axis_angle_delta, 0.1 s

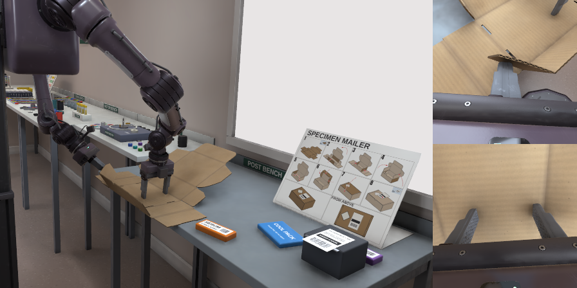R 399 -66 16, 0 14 -99, 100 4 0, 79. L 301 139 57, 58 -53 -62, -69 -72 -3, 0. Base. Camera -266 -1240 505, 61 76 -22, 79 -61 6

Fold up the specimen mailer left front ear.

right position: -0.5 0.0 -1.2; rotation: 0.77 0.04 0.64 0.5; gripper: 8.0
left position: 1.1 -2.3 0.8; rotation: -0.90 -0.40 -0.18 0.1
base: 0.0 0.0 0.0
